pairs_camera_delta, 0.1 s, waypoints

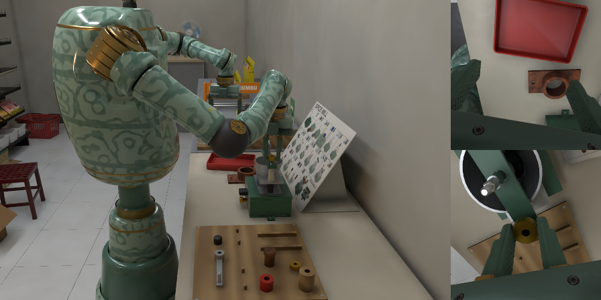R 139 18 1154, -1 94 34, 98 8 -20, 26. L 0 -137 1511, 0 94 34, 98 7 -20, 98. Base. Camera 1431, 0 -94 -34

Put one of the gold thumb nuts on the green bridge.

R: position x=+0 y=+3 z=+1 grip=-26 | L: position x=+0 y=+0 z=+0 rotation rx=+0.3 ry=-0.1 rz=-0.1
